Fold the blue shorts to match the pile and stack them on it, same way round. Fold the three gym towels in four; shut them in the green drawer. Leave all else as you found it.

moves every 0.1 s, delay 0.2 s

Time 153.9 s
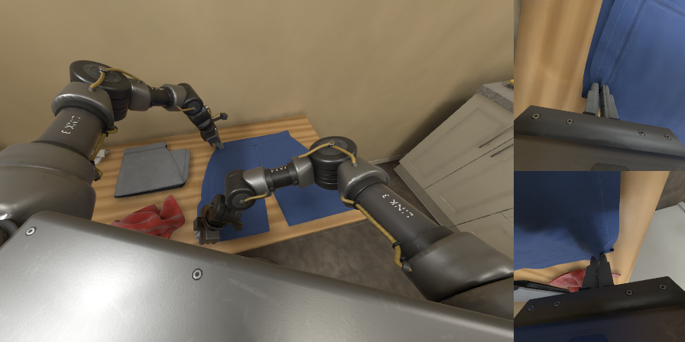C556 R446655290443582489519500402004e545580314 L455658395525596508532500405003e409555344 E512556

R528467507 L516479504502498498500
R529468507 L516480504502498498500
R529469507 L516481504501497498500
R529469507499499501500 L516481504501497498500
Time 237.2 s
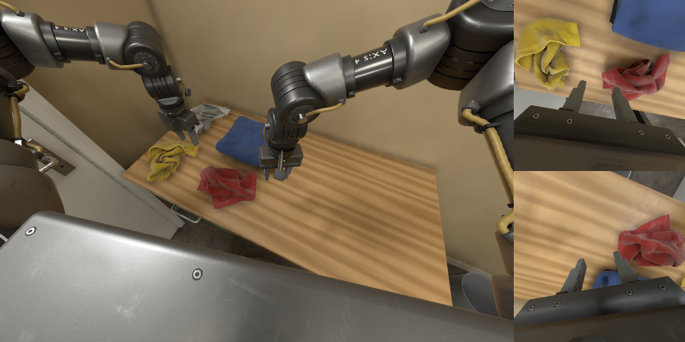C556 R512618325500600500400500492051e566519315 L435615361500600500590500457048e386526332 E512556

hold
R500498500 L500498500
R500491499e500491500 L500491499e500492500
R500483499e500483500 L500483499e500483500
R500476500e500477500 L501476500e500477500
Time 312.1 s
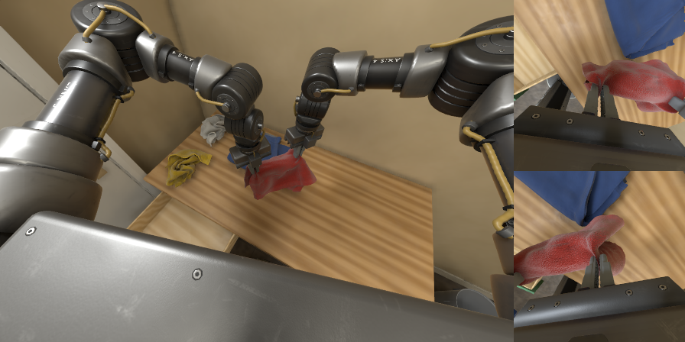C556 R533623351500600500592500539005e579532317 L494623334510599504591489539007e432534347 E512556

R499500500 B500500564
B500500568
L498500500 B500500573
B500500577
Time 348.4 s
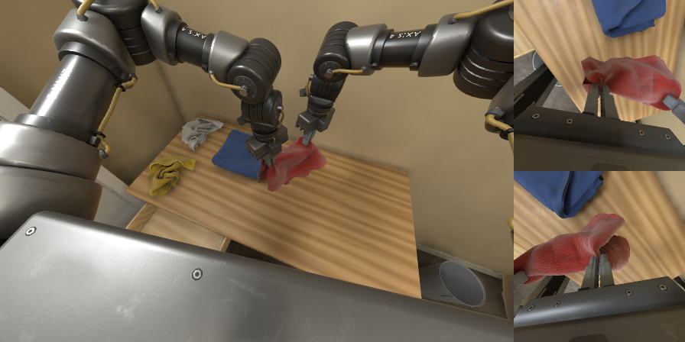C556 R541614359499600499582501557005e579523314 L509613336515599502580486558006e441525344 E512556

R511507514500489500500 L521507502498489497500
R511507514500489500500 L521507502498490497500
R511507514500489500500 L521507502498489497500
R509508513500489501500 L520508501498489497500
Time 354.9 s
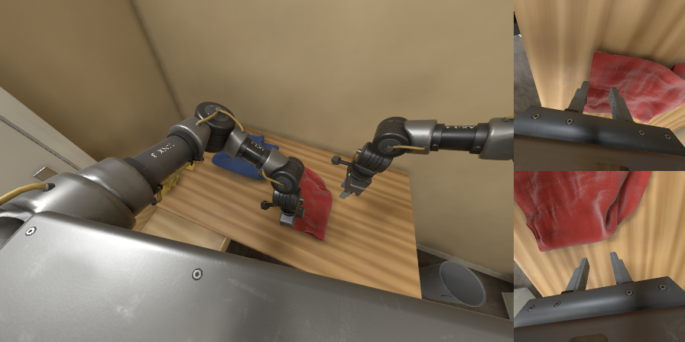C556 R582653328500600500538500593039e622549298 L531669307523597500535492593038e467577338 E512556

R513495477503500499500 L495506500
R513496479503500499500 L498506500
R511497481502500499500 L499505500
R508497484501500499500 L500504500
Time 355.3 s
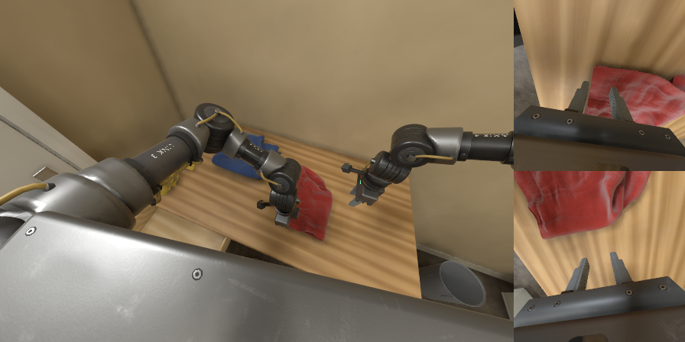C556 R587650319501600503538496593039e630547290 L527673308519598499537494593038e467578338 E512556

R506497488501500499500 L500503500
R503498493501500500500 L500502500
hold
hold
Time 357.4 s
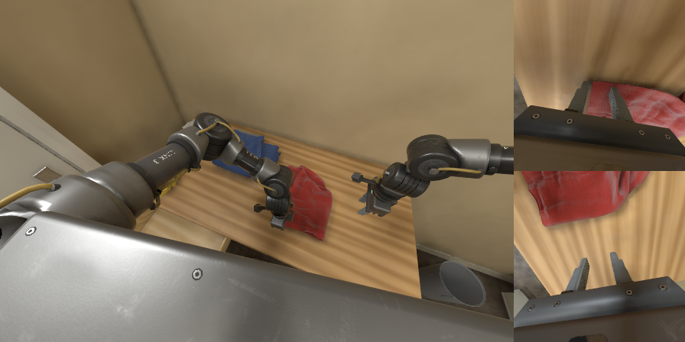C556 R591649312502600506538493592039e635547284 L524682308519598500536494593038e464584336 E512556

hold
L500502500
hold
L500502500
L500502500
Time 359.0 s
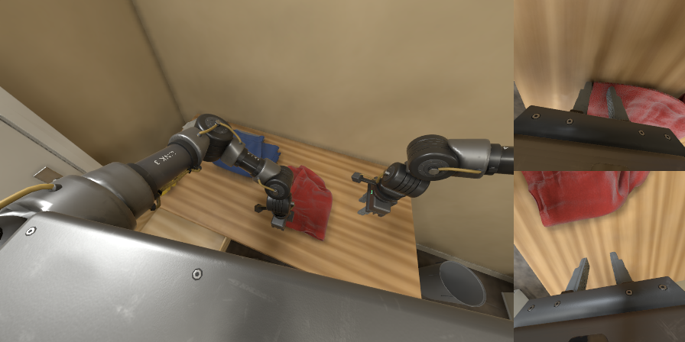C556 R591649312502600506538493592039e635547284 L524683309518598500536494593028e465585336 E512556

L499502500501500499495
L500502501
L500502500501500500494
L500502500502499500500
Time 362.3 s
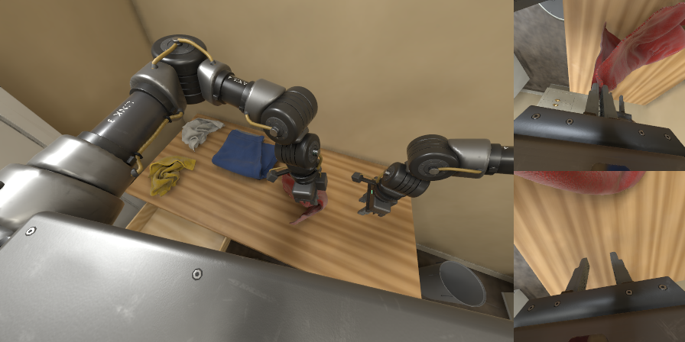C556 R591649312502600506538493592039e635547284 L539617304539591486536499593004e460543344 E512556

L502487499
L501495500499500500500
hold
hold
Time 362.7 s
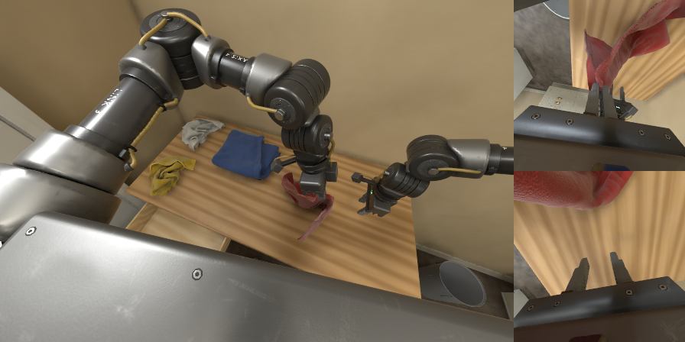C556 R591649312502600507538493592039e635547284 L541608303538591485537500593004e461535343 E512556

hold
hold
hold
hold
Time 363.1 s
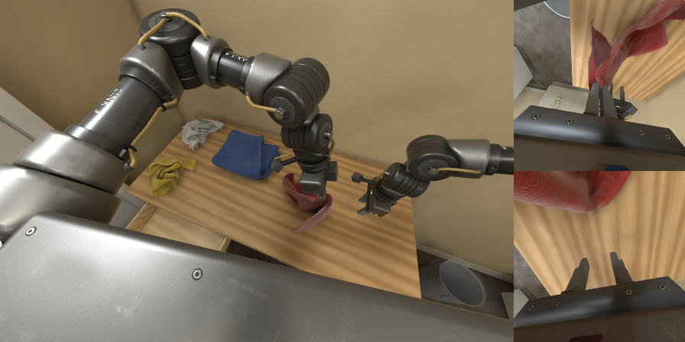C556 R591649312502600506538493592039e635547283 L541607303539591484537500593004e461536343 E512556

hold
hold
hold
hold
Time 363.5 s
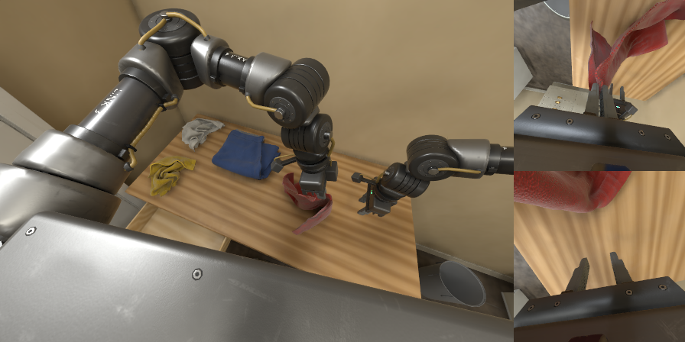C556 R591649312502600506538493592039e635547284 L541607304539591484537500593004e460536343 E512556

hold
hold
hold
hold
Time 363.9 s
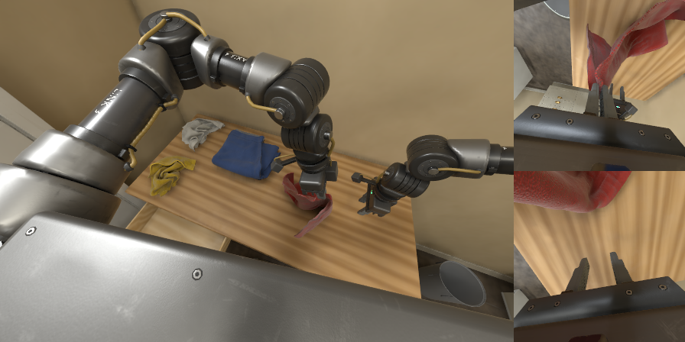C556 R591649312502600506538493592039e635547284 L541607304539591484537500593004e460536343 E512556

hold
hold
hold
hold
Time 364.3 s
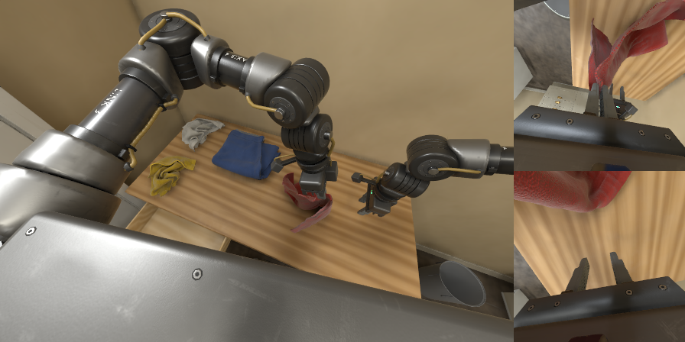C556 R591649312502600506538493592039e635547284 L541607304539591484537500593004e461536343 E512556

hold
hold
hold
hold
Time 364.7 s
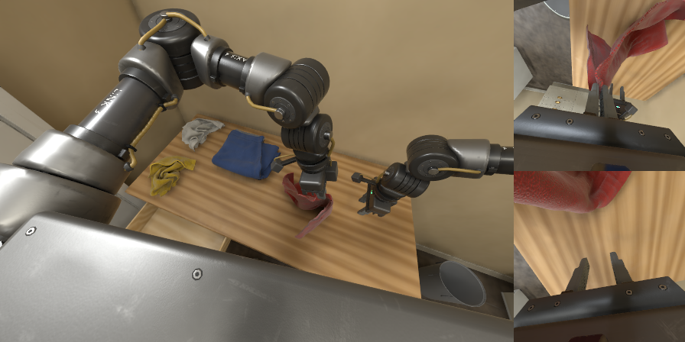C556 R591649312502600506538493592039e635547284 L541607304539591484537500593004e460536343 E512556

hold
hold
hold
hold
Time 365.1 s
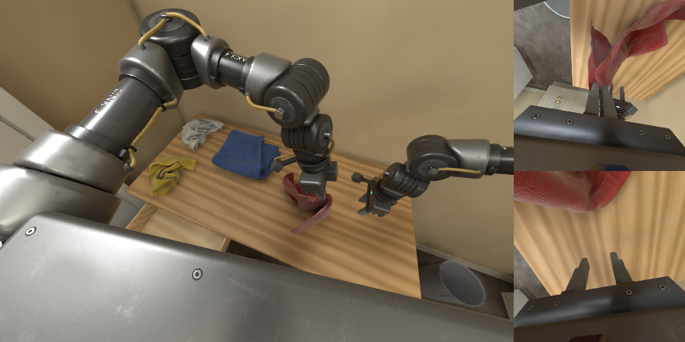C556 R591649312502600506538493592039e635547284 L541607304539591484537500593004e460536343 E512556

hold
hold
hold
hold
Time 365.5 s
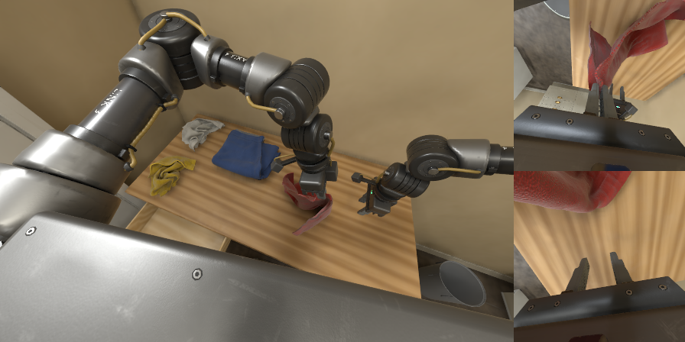C556 R591649312502600506538493592039e635547284 L541607304539591484537500593004e460536343 E512556

hold
hold
hold
hold
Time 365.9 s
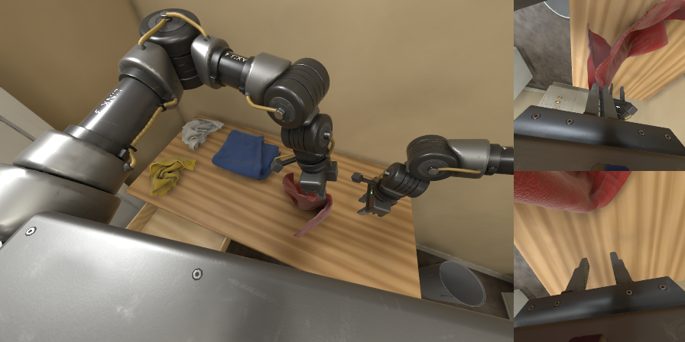C556 R591649312502600506538493592039e635547284 L541607304539591484537500593004e460536343 E512556

hold
hold
hold
L499500500
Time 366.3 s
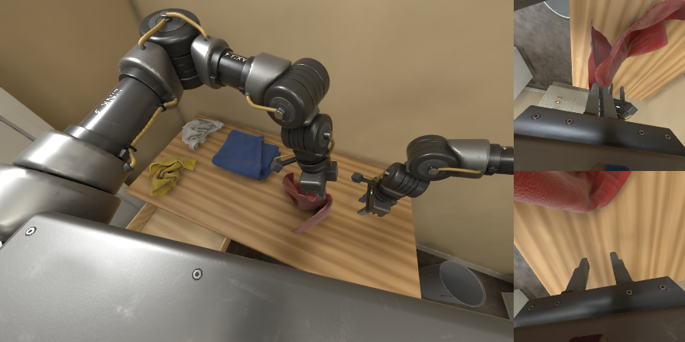C556 R591649312502600506538493592039e635547284 L541607304539591484537500593004e460536343 E512556

R498500499 L498503500
R495500499 L496506501500501501500
R493500498 L494509502
R491500498 L492510503500500502500
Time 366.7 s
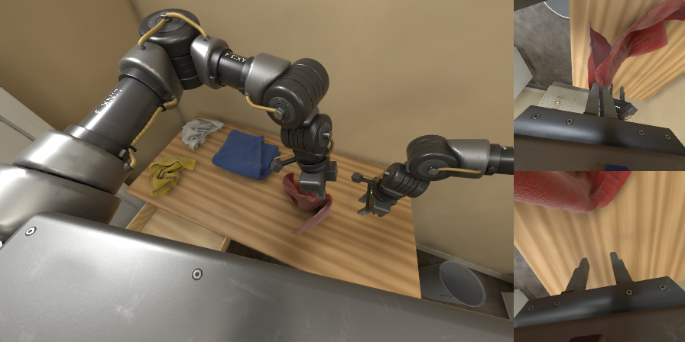C556 R591649312502600507538493592039e635547284 L541608304539591484537500593004e460536343 E512556

R490500498 L490512504501500502500
R489500497 L487514505501500502500
R489500497 L483515507501500503500
R488499497 L478515510501500504500
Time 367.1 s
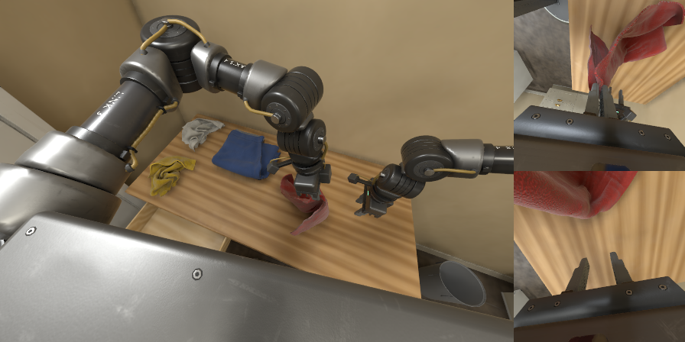C556 R587649311502600506538493592039e633547287 L537613305536592485538500593004e458539344 E512556

R487499497 L473515512502501504500
R488500497 L468515515502500505500
R488500497 L466515515502500505500
R488500497 L465515515502500505500
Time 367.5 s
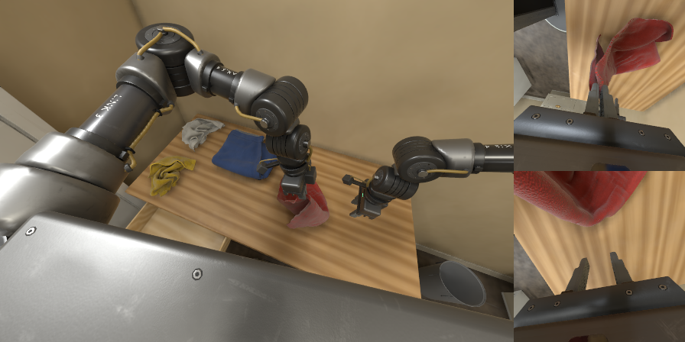C556 R583649310502600507538493592039e631548289 L529618309532594487538500593004e453541345 E512556

R489500497 L466516515502500505500e477502503
R490500497 L468517514501500505500
R491500497 L469518513501500505500
R491499497 L471519512501500504500
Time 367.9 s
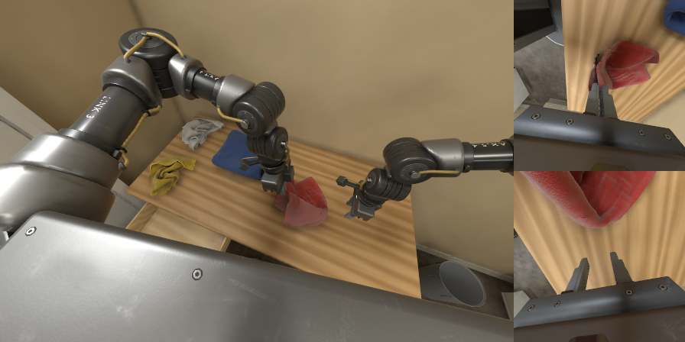C556 R578649308502600507538493592039e627548293 L515625315526596490538500593004e444543347 E512556

R490500497 L472520512502500504500
R491500498 L472521511502501504500
R491500498 L473521510502501504500
R491500498 L474521510501500504500
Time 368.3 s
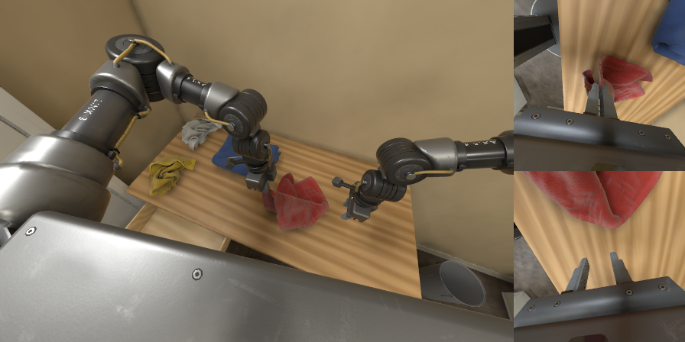C556 R574649307502600507538493592039e625548295 L503632320520598491538500593004e435547348 E512556

R491500497 L476522510501500504500
R491500497 L477523509501500504500e488511499
R491500498 L479524508502500503500e488511499
R491500498 L479525508502500503500
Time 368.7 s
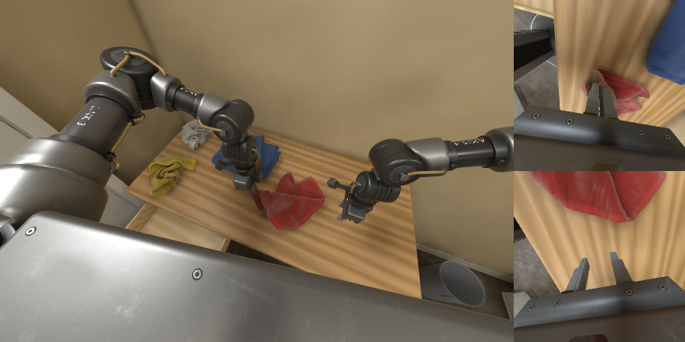C556 R571649306502600506538493592039e621549298 L492641325515599493538501592004e428552348 E512556

R490500498 L480525508501500503500
R490500497e488496509 L481524507501500503500
R490499497e488496509 L482523507501500504500
R490499497e489500509 L484523506502500504500
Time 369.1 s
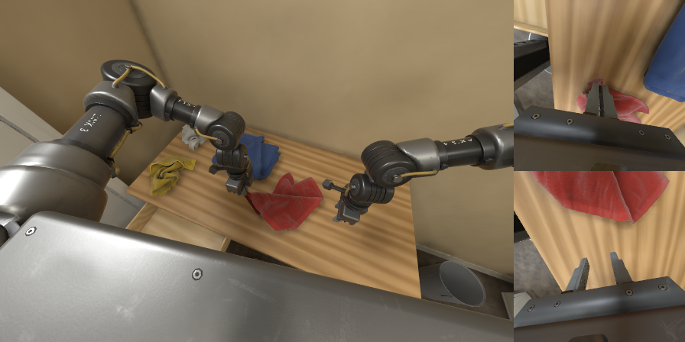C556 R567649306502600507538493592039e618550301 L484652328511599495538500592004e423558347 E512556

R490500497 L487521505502500504500
R490500497 L489519504502500504500
R490500497 L491516504501500504500
R491500498 L492515503501500504500
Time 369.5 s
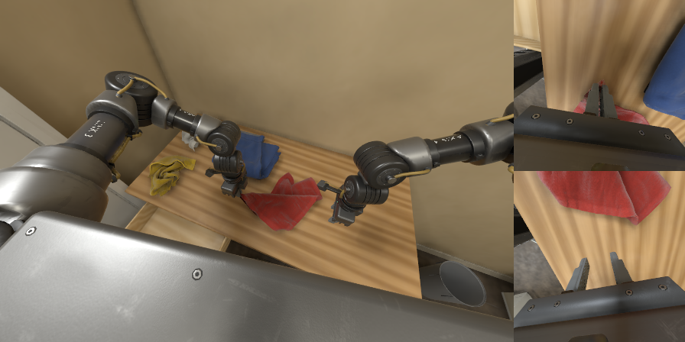C556 R562649304502600507538493592039e612549305 L477662331505600498538500593004e422564346 E512556

R493500498 L493512502
R495500499 L495509502501500502500
R497500499 L497505501
L499502500
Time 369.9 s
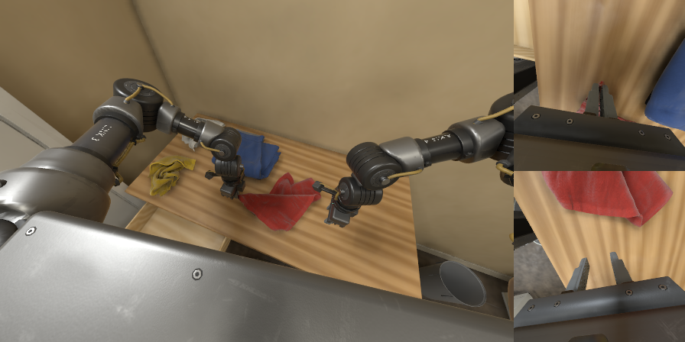C556 R559649303502600506538493592039e610549306 L474667332501600499538500593004e423567346 E512556

hold
hold
hold
hold
R494504500
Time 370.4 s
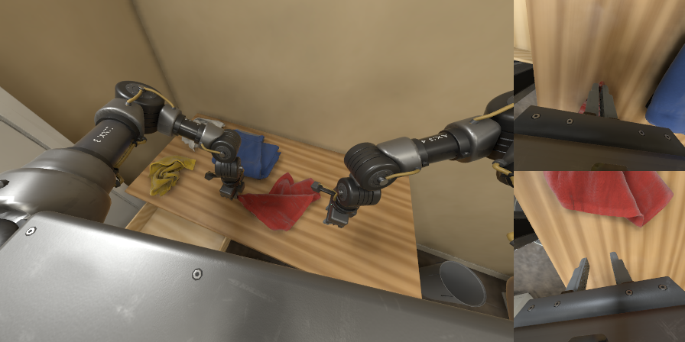C556 R558649303502600506538493592039e609549307 L473669333500600500538500593004e423568346 E512556

R488509499500502499500
R483514499500504499500
R480516500500505500500
R476519499500505500500
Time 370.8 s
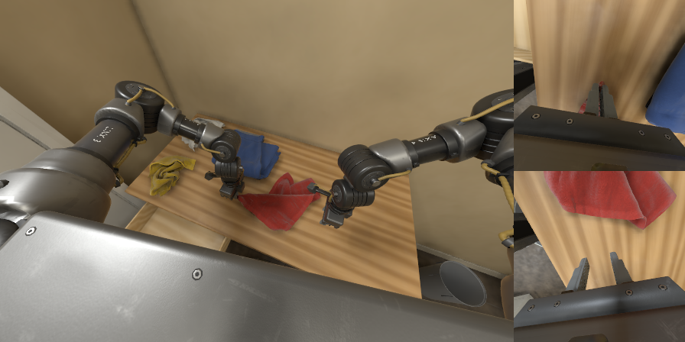C556 R555651303503600506539493592039e606551309 L473669333500600500538500593004e422568346 E512556

R473522499500506500500
R471523499500507500500
R471523499500507500500
R470524499500507501500
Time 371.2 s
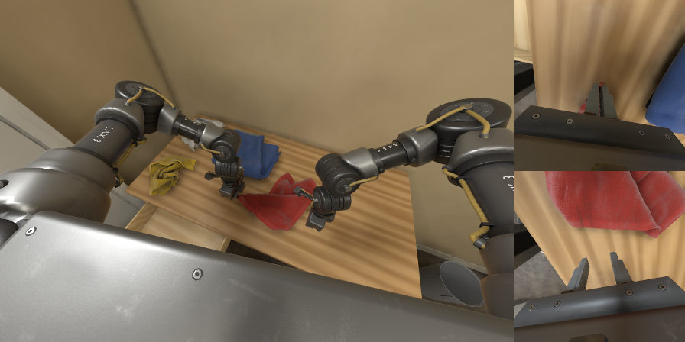C556 R545659303504600506547493588039e595559313 L473669333500600500538500593004e423568346 E512556

R472523499500507501500e470521503
R476520499500506500500
R478518499500505500500
R482515499500504500500
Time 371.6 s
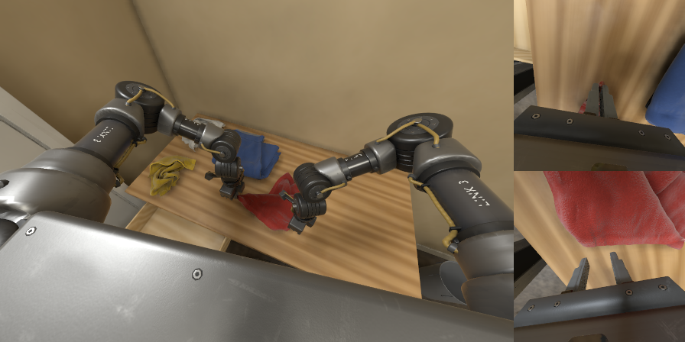C556 R534669303504600505555493583039e582569316 L473669333500600500538500593004e423568346 E512556

R486511500500503500500
R492506500
hold
hold
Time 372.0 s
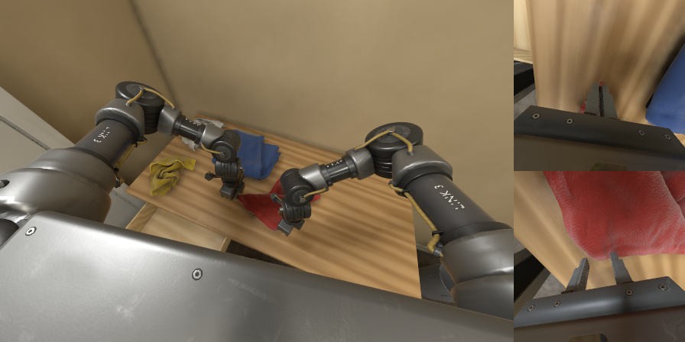C556 R527675303505600505560493580039e573576316 L473669333500600500538500593004e423568346 E512556

hold
hold
R500502500
R499504500
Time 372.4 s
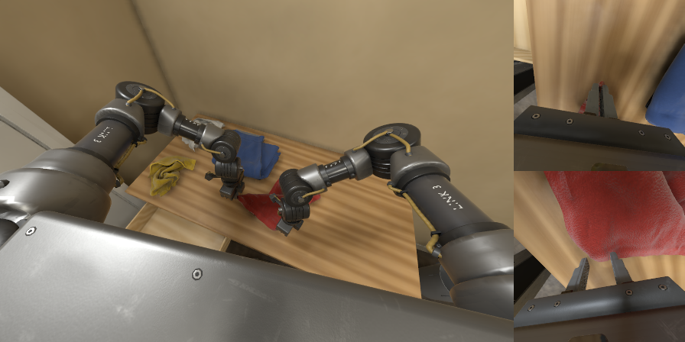C556 R526675303504600505560493580039e573576316 L473669333500600500538500593004e423568346 E512556

R499506500
R499507500500501501500
R500508500
R500508500
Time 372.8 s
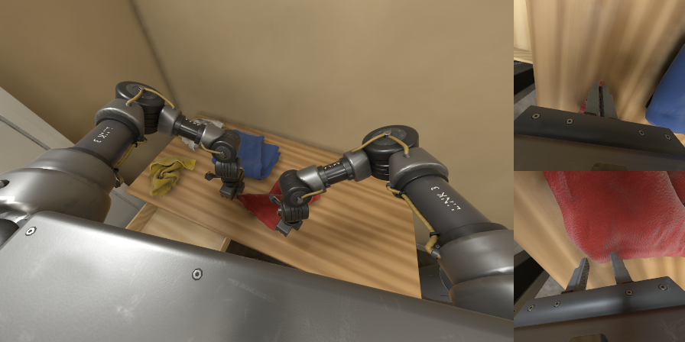C556 R526677303504600505560494580039e573577316 L473669333500600500538500593004e423568346 E512556

R499508500
R499508500
R499507500
R500505500
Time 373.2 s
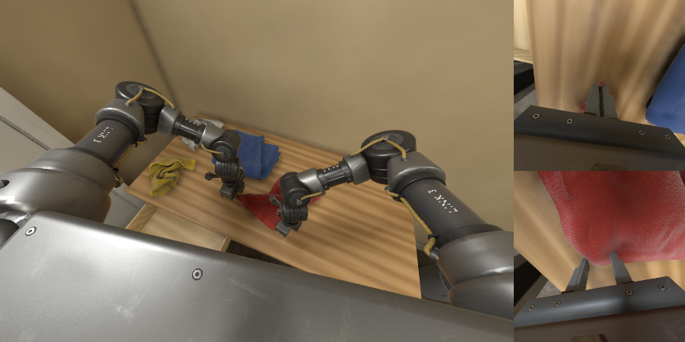C556 R526681303504600505560494580039e573580315 L473669333500600500538500593004e423568346 E512556

R500503500
hold
hold
hold
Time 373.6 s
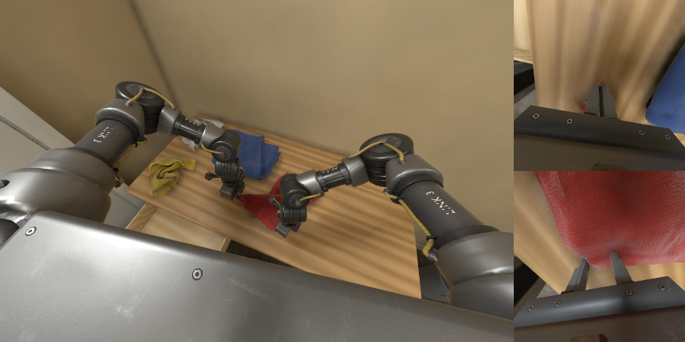C556 R526683303504600505560494580039e573581314 L473669333500600500538500593004e423568346 E512556

hold
R500501500
hold
R500502500
hold
R500502500
hold
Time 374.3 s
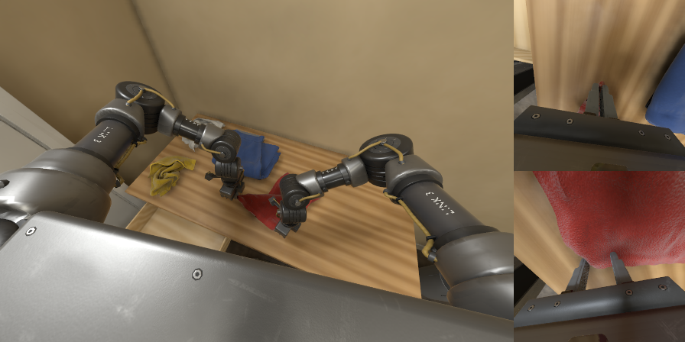C556 R526683303504600505560494580039e573582314 L473669333500600500538500593004e423568346 E512556

R500502500
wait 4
R500501500500500500493
hold
R501502501501500500490
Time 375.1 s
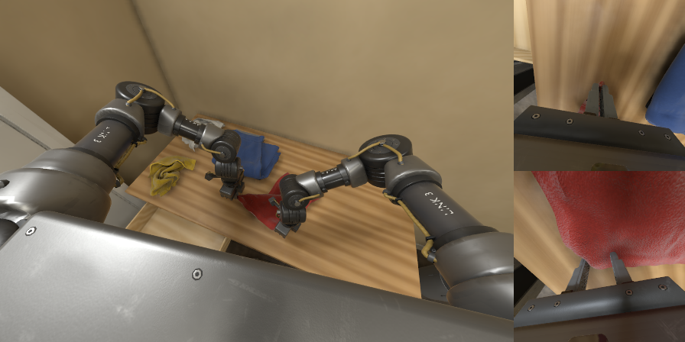C556 R526684303504600505560494580039e573582314 L473669333500600500538500593004e423568346 E512556

R501502500501500500494
R501501500501500500490
R500501500500500500495
R500502500500500499497
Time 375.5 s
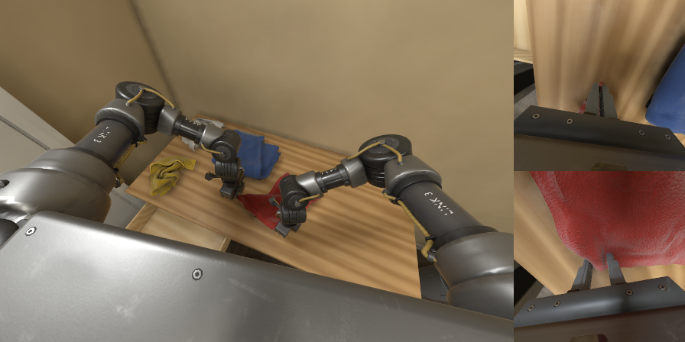C556 R526684303504600507560492579021e573582314 L473669333500600500538500593004e423568346 E512556

R500502500501500499500
R501502501502500499490
R501502500501500499500
R501501500501500499493
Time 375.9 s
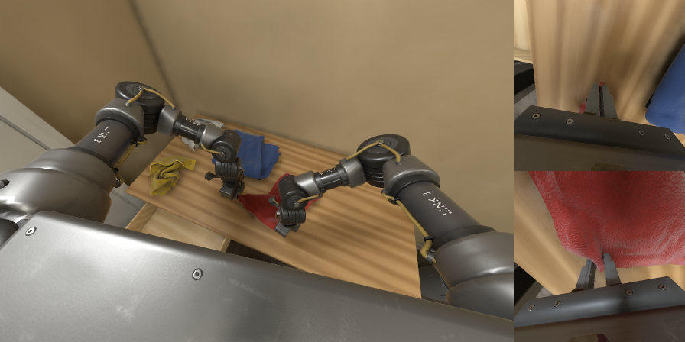C556 R526684304505600508560491579017e572582314 L473669333500600500538500593004e423568346 E512556

R501501500502500498493
R501502500502499498495
R501502500501499499495
R500502500500500500500
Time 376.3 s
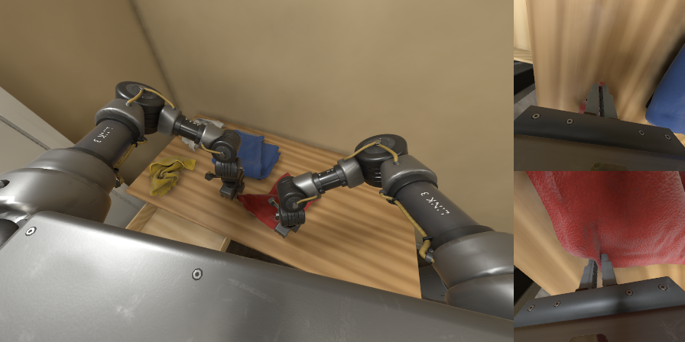C556 R526683304507599510560488579010e570582314 L473669333500600500538500593004e423568346 E512556

hold
hold
R500502500500500500490
hold
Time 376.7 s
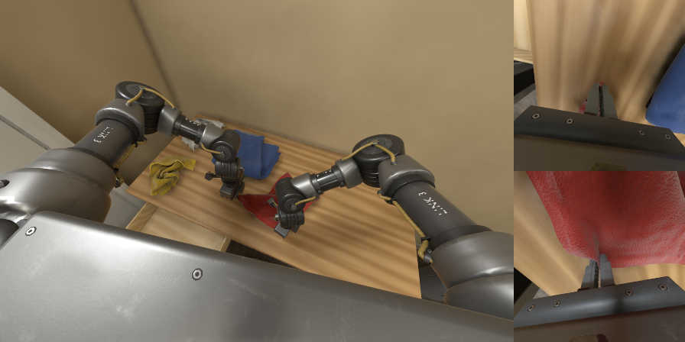C556 R526683304508599511560486579006e570583314 L473669333500600500538500593004e423568346 E512556

hold
R502495500499499501500 L501496499
R504489500499497501500 L502493499
R506482501498496501500 L503489498
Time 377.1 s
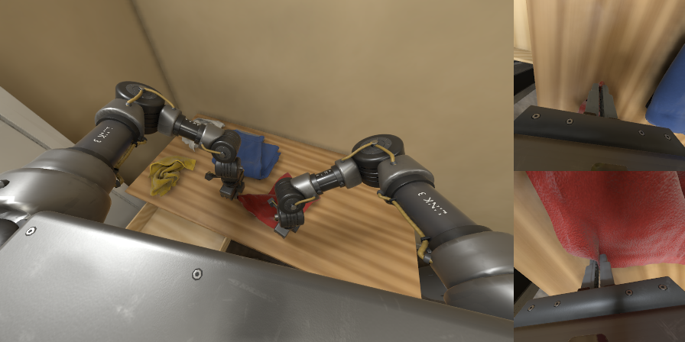C556 R527683304508599511560487579005e570582314 L473669333500600500538500593004e423568346 E512556

R506477501497494501500 L503487497
R507472502497493502500 L504484497
R508469502496492502500 L505483497
R509467503496492502500 L505482496e504485503
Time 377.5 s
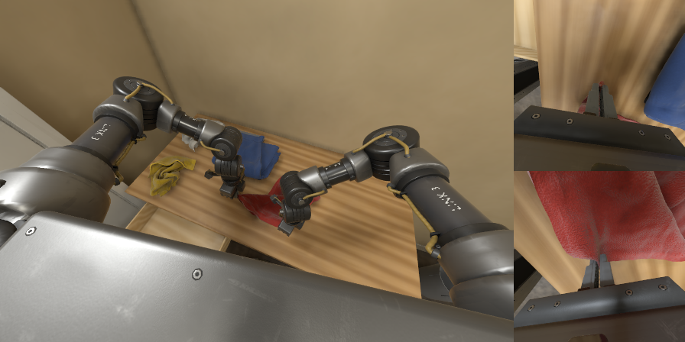C556 R529674305505600508553490584005e575575316 L474664332500600500538500593004e424565346 E512556

R509466503496492502500 L506481496e506483503
R510465502496492502500 L506479496500500500500
R512465501496492502500e520465499 L508478496
R514463501497493501500 L510474497
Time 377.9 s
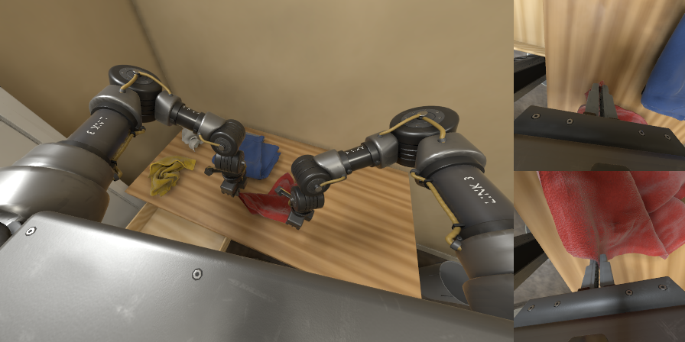C556 R532661306502600504545496589005e582565317 L476657330500600500538500593004e425560347 E512556

R516462500498495501500 L514469498
R519460500 L517464499e514470501
R522459500 L520461499e521456499
R524458499499500500500 L521459499e521454497
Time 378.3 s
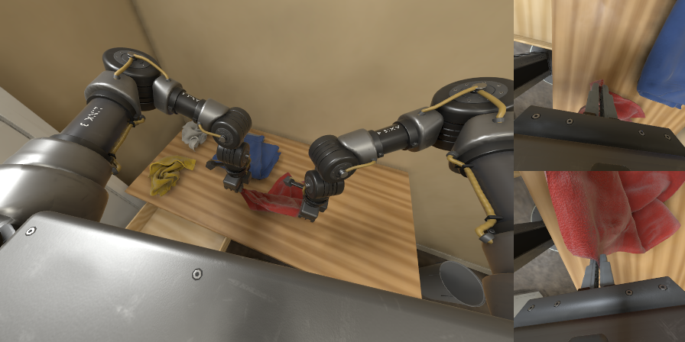C556 R538646306500600501538499593005e590551315 L481645329500600500538500593004e429552348 E512556

R524459498 L521458499e517461495
R523458499 L521457499e514466494
R523457499 L521457500e513466493
R523457499 L521458499e515460489
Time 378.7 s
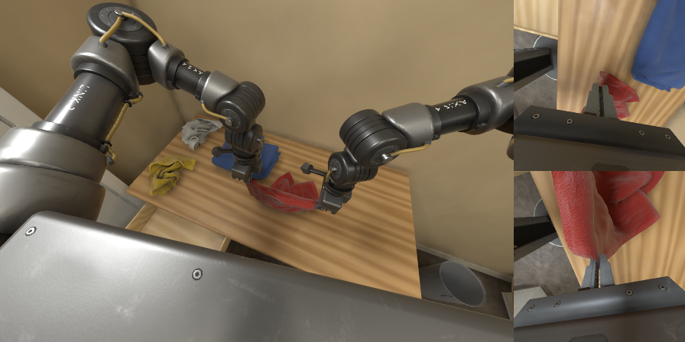C556 R548629306499600500538500593005e601535310 L489628329500600500538500593004e436535347 E512556

R523458498 L521458499e514456486
R522459498e521465471 L520458498e512461485
R520460497e516460468 L518459498e509468486
R516461497e513463468 L515461498
